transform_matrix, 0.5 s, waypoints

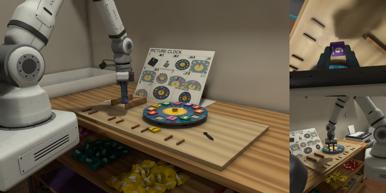R 494 -89 895, 1 1 -100, 92 38 1, 31. Base. Camera -443 -612 1201, 88 40 -27, 41 -91 -3
matrix: -0.382 0.924 0.010 0.494 0.924 0.382 0.008 -0.089 0.004 0.012 -1.000 0.895; gripper: 0.031
base: 0.000 0.000 0.000

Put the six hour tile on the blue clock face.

matrix: 0.146 0.989 0.009 0.463 0.989 -0.146 -0.007 -0.222 -0.005 0.010 -1.000 0.895; gripper: 0.021
